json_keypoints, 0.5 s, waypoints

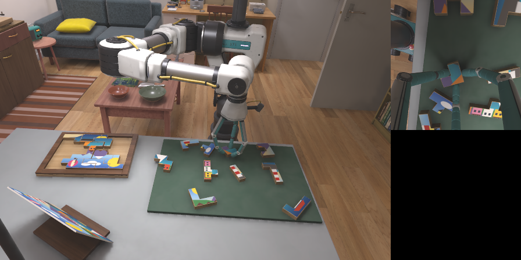R 400 31 29, 0 0 -100, 98 -18 0, 26, tips 0 -20 199, 17 10 199, -16 10 199. Base. Camera 1127 24 615, -81 -13 -58, -18 98 4
{"arm": {"points": [399.9, 31.0, 149.1, 377.3, 35.5, 29.1, 422.9, 27.3, 29.1], "thumb": [0.0, -19.9, 199.3], "index": [17.1, 9.9, 199.0], "middle": [-16.3, 9.7, 199.4]}, "base": [0.0, 0.0, 0.000]}

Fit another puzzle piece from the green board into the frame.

{"arm": {"points": [410.8, -19.3, 191.6, 392.3, -7.7, 71.6, 429.9, -29.7, 71.6], "thumb": [0.0, -19.5, 199.1], "index": [15.3, 9.2, 198.1], "middle": [-15.1, 8.8, 199.2]}, "base": [0.0, -0.1, 0.000]}
